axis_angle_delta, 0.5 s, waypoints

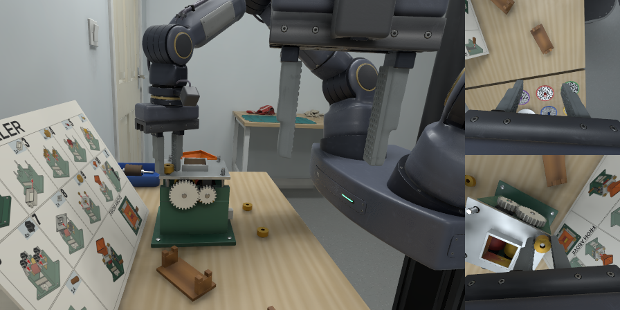R 520 -22 158, 0 0 -100, 85 53 0, 25. L 374 331 292, 0 0 -100, -96 27 0, 60. Base. Camera 490 553 345, -16 -95 -27, -99 15 6

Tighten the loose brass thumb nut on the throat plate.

right position: 0.0 0.0 0.0; rotation: 0.00 0.00 -1.00 64.1; gripper: 1.2
left position: 0.0 0.0 0.0
base: 0.0 0.0 0.0
